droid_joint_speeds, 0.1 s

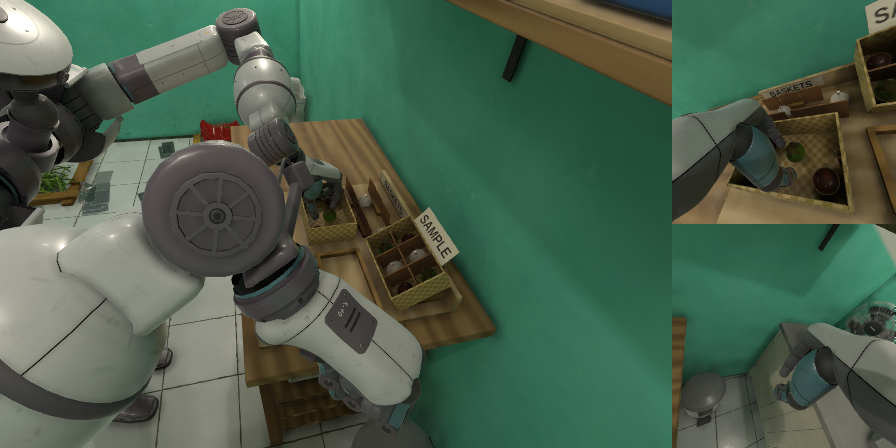R joints 144 70 -79 96 -111 95 -129, 756 -526 273, 0 1 -100, 86 -50 0, 4, tips 21 40 153, 24 76 154, 9 54 93. L joints 145 30 -107 113 67 -93 122, 744 52 43, 6 -4 -100, -78 -63 -2, 24, tips 22 -27 153, 22 -89 154, 9 -54 93. Torso joints 279. Base. Camera 707 -678 649, 7 74 -67, 100 -5 6

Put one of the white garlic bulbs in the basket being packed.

[0.01, 0.00, 0.01, -0.01, 0.00, 0.01, -0.01, 0.96, 0.000, 0.000, 0.000, 0.000, 0.000, 0.000, 0.000, 0.000, 0.000, 0.04, 0.09, -0.03, 0.05, 0.00, 0.18, -0.10, 0.85, 0.000, -0.039, 0.000, 0.006, 0.029, 0.005, 0.000, 0.000, 0.000, -0.007, 0.000, 0.000, 0.00]
